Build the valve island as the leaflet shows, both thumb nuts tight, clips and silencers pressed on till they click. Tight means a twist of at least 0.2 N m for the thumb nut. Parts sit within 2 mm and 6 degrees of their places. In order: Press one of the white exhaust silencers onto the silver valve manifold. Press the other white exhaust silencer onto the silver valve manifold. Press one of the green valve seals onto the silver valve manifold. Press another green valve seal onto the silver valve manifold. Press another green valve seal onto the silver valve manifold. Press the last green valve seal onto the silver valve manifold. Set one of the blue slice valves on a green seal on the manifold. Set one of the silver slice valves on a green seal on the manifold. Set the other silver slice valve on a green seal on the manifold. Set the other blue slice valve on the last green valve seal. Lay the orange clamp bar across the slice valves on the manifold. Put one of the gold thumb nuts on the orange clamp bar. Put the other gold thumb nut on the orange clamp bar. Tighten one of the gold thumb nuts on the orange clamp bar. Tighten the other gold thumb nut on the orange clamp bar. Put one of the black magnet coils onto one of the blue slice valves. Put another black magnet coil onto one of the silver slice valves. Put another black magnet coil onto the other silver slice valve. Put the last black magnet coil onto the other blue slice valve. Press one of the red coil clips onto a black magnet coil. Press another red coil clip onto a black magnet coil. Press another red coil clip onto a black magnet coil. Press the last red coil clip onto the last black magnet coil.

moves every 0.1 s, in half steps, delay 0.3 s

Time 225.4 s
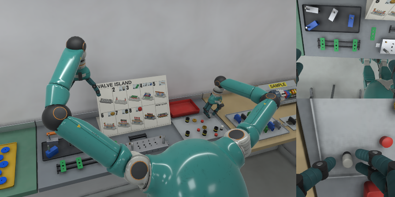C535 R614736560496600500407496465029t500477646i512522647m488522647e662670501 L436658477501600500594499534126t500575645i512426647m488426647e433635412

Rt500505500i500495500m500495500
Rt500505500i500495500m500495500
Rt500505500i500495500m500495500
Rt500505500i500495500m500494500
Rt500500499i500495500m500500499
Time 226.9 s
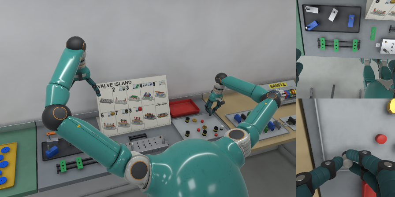C535 R614730560496600500406496465005t500488646i512508646m488512647e662669500 L436658477501600500594499534126t500575645i512426647m488426647e433635412

R481498488
R459498475
R435496461
R415496451
R400496441e473496523
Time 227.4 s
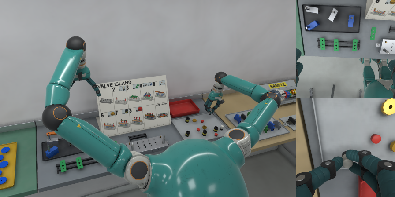C535 R611729559496600500407496465005t500488646i512508646m488512647e661668500 L437658477501600500594499534126t500575645i512426647m488426647e433635412

R392496438e463494529
R389494436e455494533
R391496435499500502500
R391494435i500496499m500490496
R391494437
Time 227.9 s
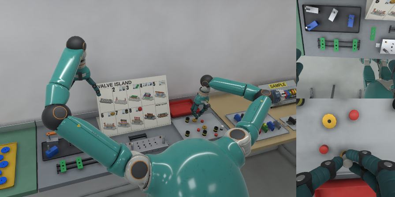C535 R586728544496600500407496465005t500488646i512508646m488512647e655667506 L436658477500600500594499534126t500575645i512426647m488426647e433634412

R389496436e415496541
R389496436e407492534
R390494434501500503500e399492528
R391494435
R391494437
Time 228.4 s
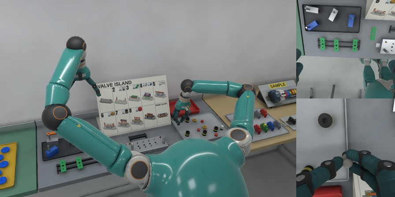C535 R556726526495600500407496465005t500488646i512508647m488512647e636667516 L436658477500600500594499534126t500575645i512426647m488426647e433634412

R389496436
R391494437e384490496
R391494437
R391494437
R391494437
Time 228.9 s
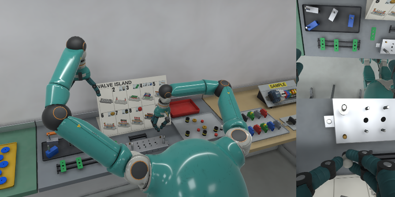C535 R526725508495600500407495465005t500488646i512508647m488512647e606666522 L436658477500600500594499534126t500575645i512426647m488426647e433635412

R400496441501500503500t500510496m500488495e401492462
R412498448t500511495i500495498
R440504464t500512495m500487494
R464512478
R484508492t500510496i500496499m500488495
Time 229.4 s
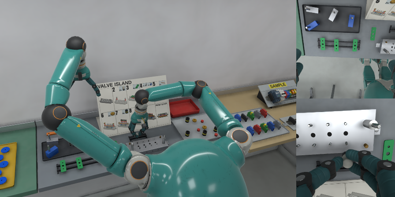C535 R498723491495600501407495465005t500488646i512508646m488512647e575664514 L436657477500600501594499534126t500575645i512426647m488426647e433635412

hold
R500500500499500502500
hold
R501502503
R501506503499500502500
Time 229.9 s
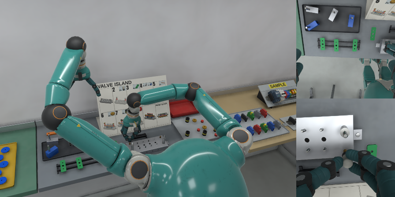C535 R491725487494600500407495465004t500489645i512508647m488512647e566665510 L436658477501600500594499534126t500575645i512426647m488426647e433634412

R501510503
R502510501497500501500
R502510501
R500510500
R500512500
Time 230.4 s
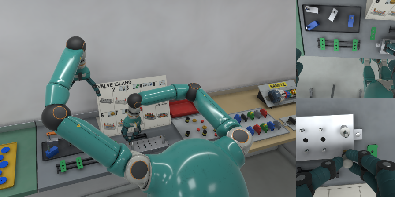C535 R491726487493600500407493465004t500489646i512508647m488512647e566666510 L436658477501600500594499534126t500575645i512426647m488426647e432634411

R501514498
R500514500
R500514500t500508497i500498499m500489496
R500514500
Rt500509496m500489495
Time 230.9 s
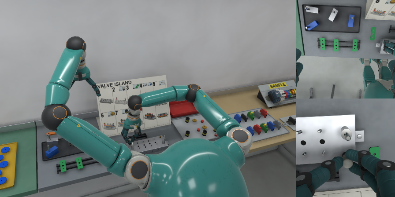C535 R491730487493600499407493465004t500489646i512508647m488512647e567668511 L436658477501600500594499534126t500575645i512426647m488426647e432634411

Rt500510496i500497499m500488495
Rt500511495i500496498m500487494
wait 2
R499500502i500496499
R499494502
R499492502
Rt500510496i500496499
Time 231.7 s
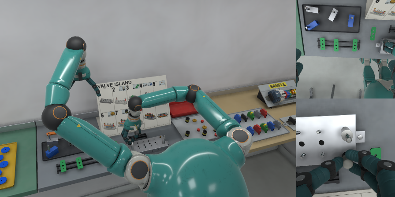C535 R491731487492600499407492465004t500489645i512508646m488512646e567669511 L437658477501600500594499534126t500575645i512426647m488426647e432634411

Rt500511495
hold
Rt500509497m500490496
R500496500t500503499i500499500m500496499
R500498500t500499500i500501500m500501500
Rt500498500i500502500m500502500
Rt500497499i500504499m500503499
Rt500496499i500505499m500504499
R500496500t500490500i500514500m500510500
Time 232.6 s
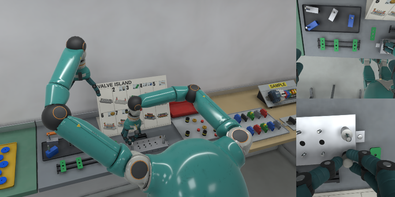C535 R491730487493600499407493465007t500487646i512509647m488513647e567669511 L436658477501600501594499534126t500575645i512426647m488426647e433634411

R500478500t500492500m500507500
R504456502i500508500
R517434506t500498500i500502500e520458501
R537426511500496500500
R569446523498482499500
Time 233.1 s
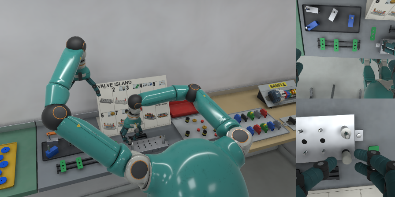C535 R491727487492600499407492465027t500478645i512522647m488522647e567668511 L436658477501600500594499534126t500575645i512426647m488426647e433634411

R599478533498468499500
R615500539499462497500e612506540
R618506541501464498500
R621510540501466498500
R623512541499466497500
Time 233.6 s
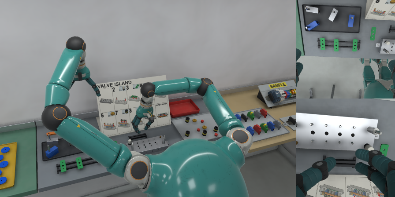C535 R508714493493600497414492450029t500477645i512523647m488522647e581661516 L436658477501600501594499534126t500575645i512426647m488426647e433635412

R623512541500466496500e622516502
R618512541500466496500e621508490
R618510541501466498500
R619510539501466498500
R621510540499466497500
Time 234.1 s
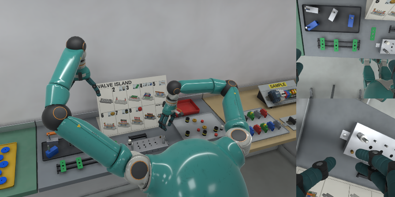C535 R541717504495600496434494425029t500477645i512523647m488522647e614665521 L436658477501600501594499534126t500575645i512426647m488426647e433635412

R619510539499466497500
R618510541501466498500e605492436
R621510540501466498500
R619508539501466498500
R619510539501464498500
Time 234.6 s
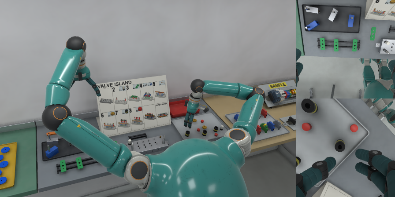C535 R573720516497600496461495408029t500477645i512523647m488522647e647668511 L436658477501600501594499534126t500575645i512426647m488426647e433635412

R618510541503464499500
R618510541502466501500
R611508537500468500500
R594508531501472498500
R563514522503480499500
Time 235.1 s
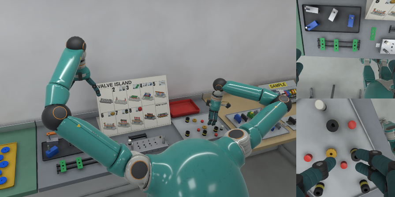C535 R606722527498600497492497400029t500477645i512523647m488522647e669665491 L436658477501600500594499534126t500575645i512426647m488426647e432634412

R534520512503490499500
R513514504501496498500
R502504501
hold
hold
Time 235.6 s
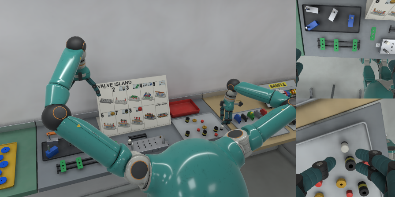C535 R624726533499600497509498400029t500477645i512523647m488522647e676662479 L436658477501600501594499534126t500575645i512426647m488426647e432634412

R501514503i500499500
R504528504t500503499i500497499m500497499
R504536504t500502500i500498500m500498500
R505538503t500504499i500497499m500497499
R502534501t500507498i500494499m500495499
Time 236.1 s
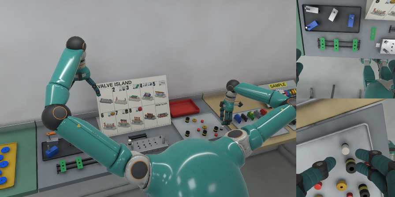C535 R625728534500600497510497401029t500477645i512522647m488522647e676662480 L436658477501600500594499534126t500575645i512426647m488426647e433634412

R500526500t500499500i500500501m500500501
R500514500t500497501i500502501
hold
Rm500501500
hold
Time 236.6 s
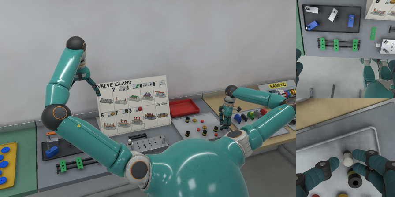C535 R626737534500600497510497401021t500481644i512518647m488519646e675663481 L436658477501600500594499534126t500575645i512426647m488426647e433634412

Rt500503501i500495500m500495500
Rt500504501i500494500
R500502500t500505500i500494500m500495500
Rt500506500i500494500m500494500
Rt500506500i500494500m500494500
Rt500506500i500494500m500494500
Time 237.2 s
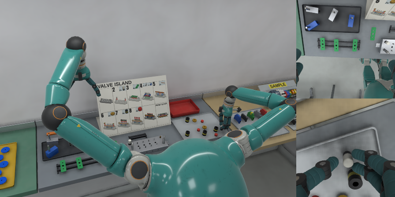C535 R626737534500600497510497401018t500481646i512516647m488516647e675663481 L436658477501600500594499534126t500575645i512426647m488426647e433634412

Rt500501499i500494499m500494499
Rt500504498i500497498m500497498
R500500500t500508496i500495497m500495497
Rt500513495i500493497m500493497
R500496500i500492497
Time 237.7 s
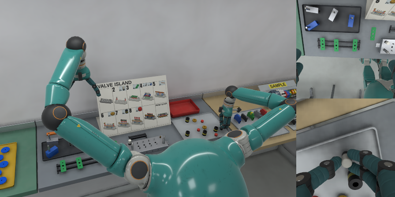C535 R626737534500600497510497401008t500486646i512510647m488510647e675663481 L436658477501600500594499534126t500575645i512426647m488426647e433634412

R500484500m500492497
R500470500
R500466500
R500470500
R500482500
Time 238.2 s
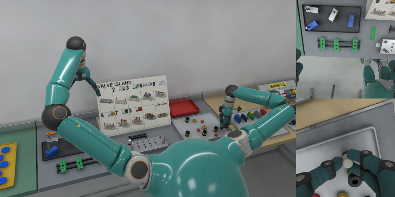C535 R626735534500600497510498401005t500488645i512510647m488511647e675663481 L436658477501600500594499534126t500575645i512426647m488426647e433634412

R500494500499500502500
hold
hold
R488490496500504500500
R473480491500510500500
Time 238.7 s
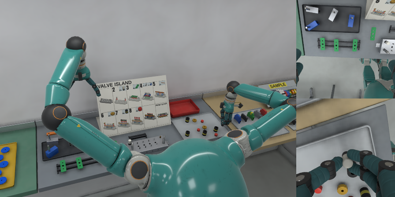C535 R626729534499600497510497401005t500488645i512510647m488511647e676662480 L436658477501600500594499534126t500575645i512426647m488426647e433634412

R441484480501524498500
R410494471499536497500
R388498465498544499500
R381498461497548501500e452518570
R379498460500550500500e444514573
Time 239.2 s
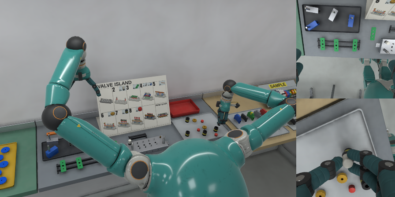C535 R617726531499600498497498400005t500488645i512510647m488511647e675663482 L437658477500600500594499534126t500575645i512426647m488426647e433634412

R378498462500550500500e425514579
R379498460497550501500
R378498462497550501500
R378500462499550502500
R379498460499550502500e389504557
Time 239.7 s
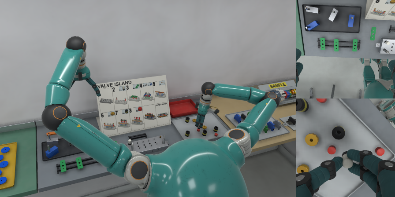C535 R584726520498600497455496411005t500488645i512510647m488511647e660668501 L436658477500600501594499534126t500575645i512426647m488426647e433635412

R377498459499550502500e388496547
R381498461501550503500
R389498463499546502500
R401498469499540502500
R433506478499528502500
